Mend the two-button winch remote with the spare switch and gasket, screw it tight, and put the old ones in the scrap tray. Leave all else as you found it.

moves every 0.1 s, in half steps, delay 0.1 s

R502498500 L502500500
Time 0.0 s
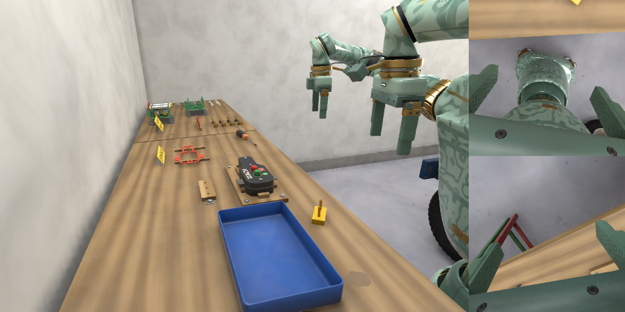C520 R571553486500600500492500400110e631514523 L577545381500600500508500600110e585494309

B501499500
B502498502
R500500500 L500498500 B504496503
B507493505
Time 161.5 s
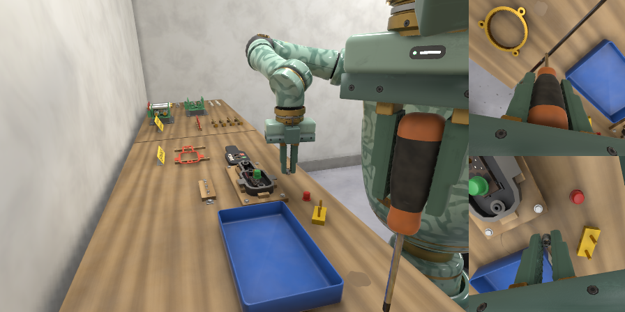C520 R532571401499600501600501495011e520497469 L535529301500600500432500573029e600486272

R556518424498518500500
R550526433498516500500
R541534447498514498500
R522534470
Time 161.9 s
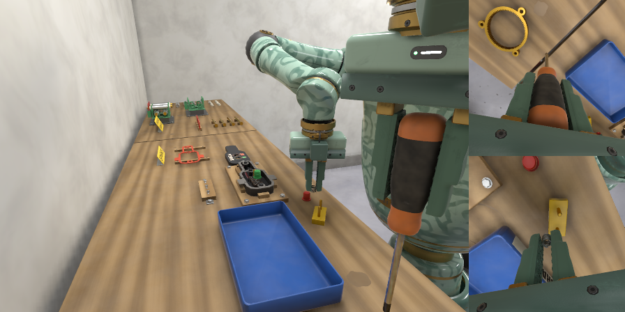C520 R543576386500600501599500483011e520498450 L535529301500600500432500573029e600486272

R506530489
hold
R502504500
R502500500
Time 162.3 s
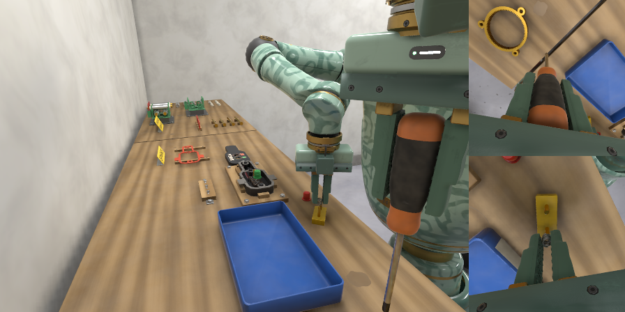C520 R544580385500600500598500482011e520500448 L535529301500600500432500573029e600486272

hold
hold
R498500498
R499502496
R498506498500502502500
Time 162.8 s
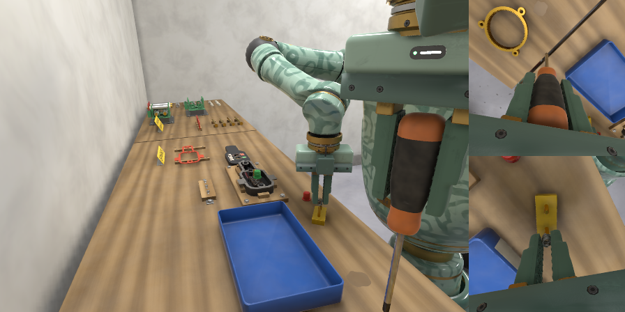C520 R544580384500600500598500482011e520501448 L535529301500600500432500573029e600486272

R500510500
R502510500500500500500
R502510500
R500510500
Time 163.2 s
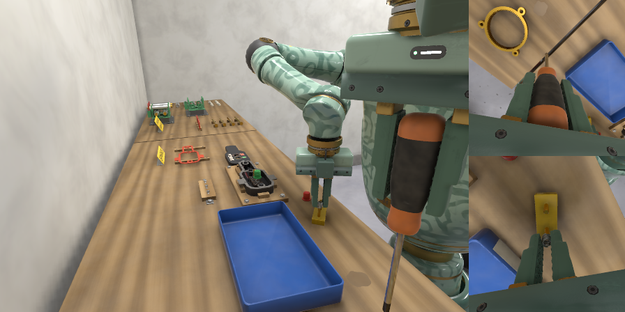C520 R544582384500600500598500482011e519502447 L535529301500600500432500573029e600486272

R500512500
R500512500
R502510500
R502510500
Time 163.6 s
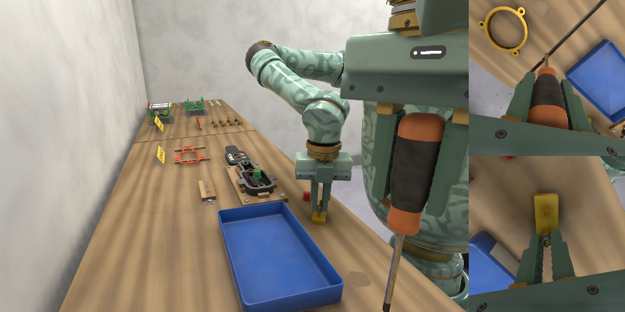C520 R543585384500600500598500482011e519504447 L535529301500600500432500573029e600486272

R502510500
R500510502
R500506502
hold
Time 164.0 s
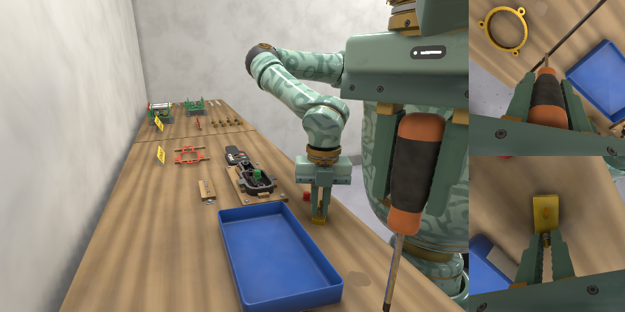C520 R543587384500600500598500482011e519506446 L535529301500600500432500573029e600486272

R502500500
hold
R502500500500500500521
hold
hold
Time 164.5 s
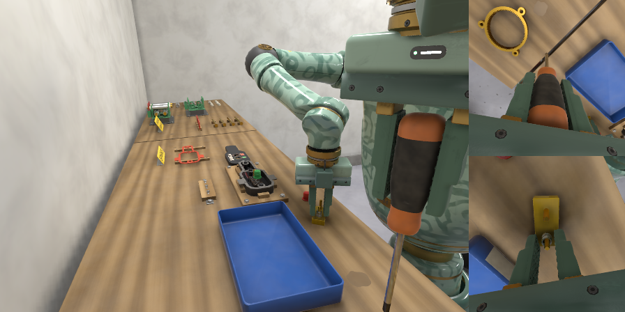C520 R544588384500600500598500482032e519506446 L535529301500600500432500573029e600486272

hold
R500496500
R500470500
R500436502
R485428522500494500500
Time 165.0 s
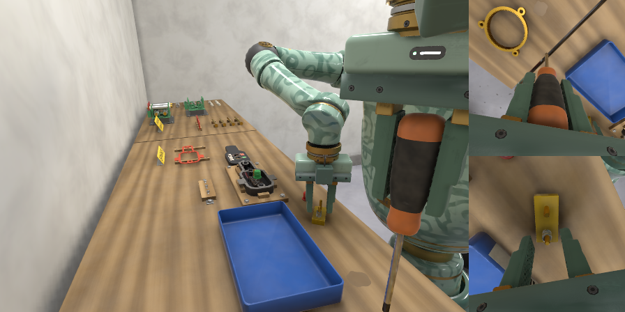C520 R543581384500600500598500482032e520501447 L535529301500600500432500573029e600486272

R464442546500486500500
R446462567500480500500
R438474577500478500500e499510596
R437482581502478500500
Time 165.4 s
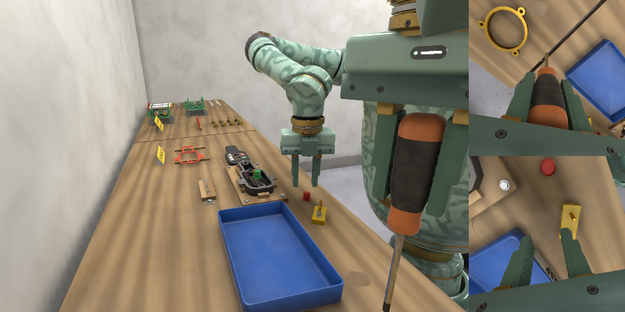C520 R533572397500600499600500494032e519498465 L535529301500600500432500573029e600486272

R437488581502476500500
R435494581500476500500
R435500581500476500500
R438510575502478500500
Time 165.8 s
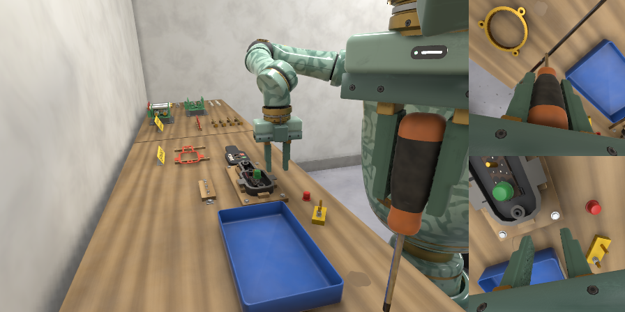C520 R520570414500600499599500512032e523502485 L535529301500600500432500573029e600486272

R446522567502480502500
R465536544500488502500
R486544518
R498532502
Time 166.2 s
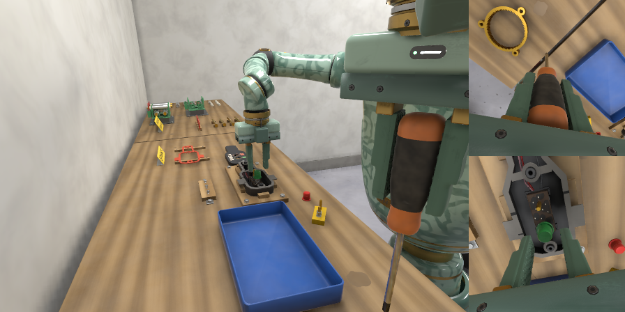C520 R512577424500600500598500521032e525509494 L535529301500600500432500573029e600486272

hold
hold
hold
R500500500500500500480
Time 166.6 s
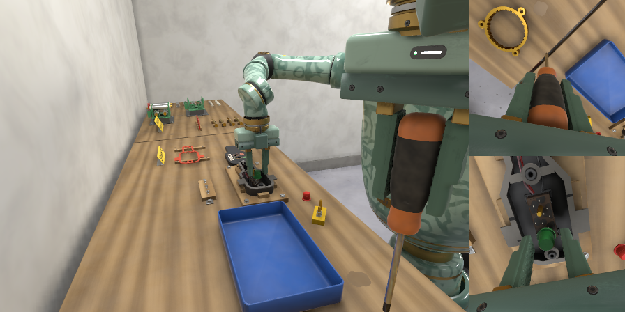C520 R512579424500600500598500521032e525510493 L535529301500600500432500573029e600486272

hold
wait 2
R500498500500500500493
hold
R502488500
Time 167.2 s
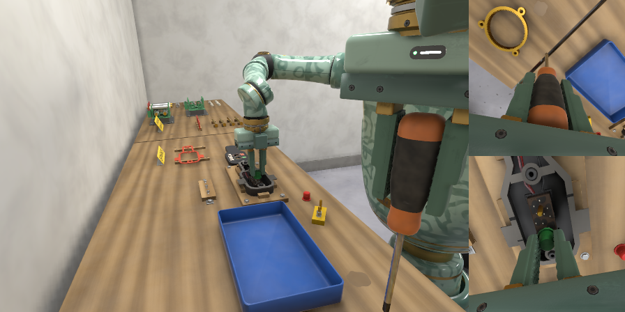C520 R512579424500600500598500521017e525510493 L535529301500600500432500573029e600486272

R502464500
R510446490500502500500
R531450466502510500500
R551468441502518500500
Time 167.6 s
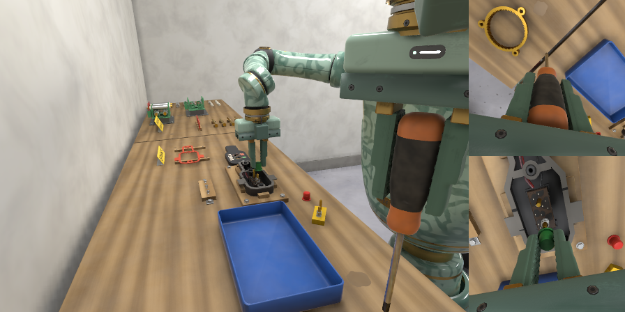C520 R514570420500600500598500518018e524504491 L535529301500600500432500573029e600486272

R562486425500522500500
R569498420500524498500
R570504418500524498500
R570510418500524500500
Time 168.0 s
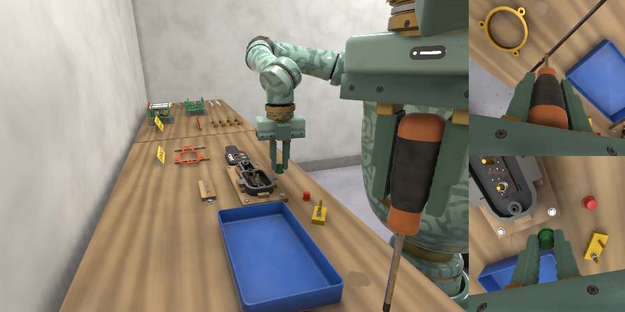C520 R528569404500600501600500501017e520497473 L535529301500600500432500573029e600486272

R570516418498524500500
R564522423498522500500
R556530434498518500500
R542536451498514500500
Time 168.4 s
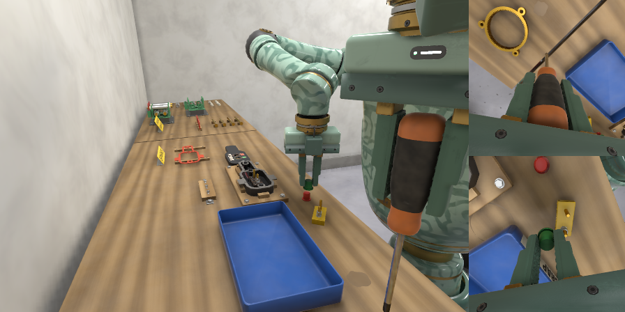C520 R541573387500600501599501485017e520496452 L535529301500600500432500573029e600486272

R521534476498508500500
R506526493
R500512500
hold
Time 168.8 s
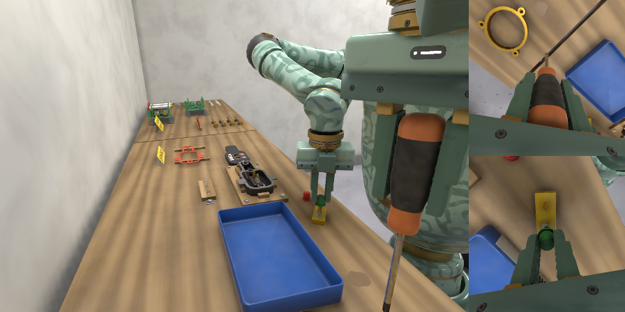C520 R544579384500600500598500482017e520499447 L535529301500600500432500573029e600486272

hold
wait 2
R500502502
R500504502
R500508500
